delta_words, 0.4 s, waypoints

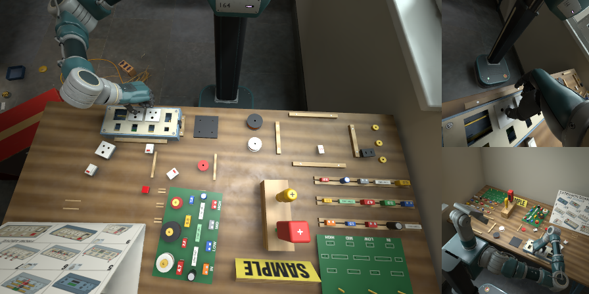R -262 607 359, -2 100 -4, 74 4 67, 35, tips 13 12 125, 15 81 126, 6 44 74, -10 41 65, -22 39 59. Base. Camera 667, 0 95 33, 100 -1 0

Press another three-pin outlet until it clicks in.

R left 7 up 3 near 7 tipaway 2 cw 13 tipright 2 close 3t503503501i500501500m500500500r500500500l500500500 B500500500
